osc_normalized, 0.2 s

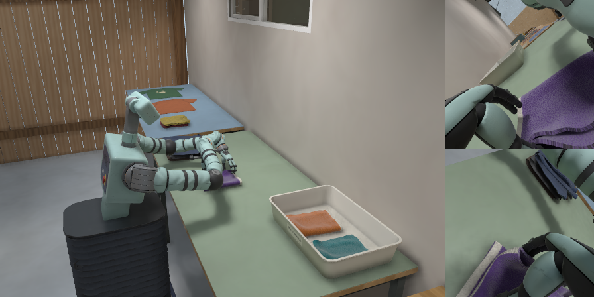R 478 102 45, 2 -27 -96, 23 94 -26, 61, tips 13 2 104, 18 76 105, 3 76 105. L 609 101 47, -2 -28 -96, -26 93 -27, 61, tips 13 -2 104, 17 -76 105, 3 -76 105. Base. Camera -70 -1581 939, 33 86 -38, 93 -37 -3

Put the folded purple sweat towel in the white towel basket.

[0.000, 0.039, 0.001, 0.059, 0.002, 0.000, -0.51, 0.000, 0.000, 0.000, 0.000, 0.000, 0.000, 0.000, 0.000, 0.000, 0.001, 0.043, 0.000, 0.061, 0.002, 0.000, -0.50, 0.000, 0.000, 0.000, 0.000, 0.000, 0.000, 0.000, 0.000, 0.000, 0.000, 0.000, 0.000]
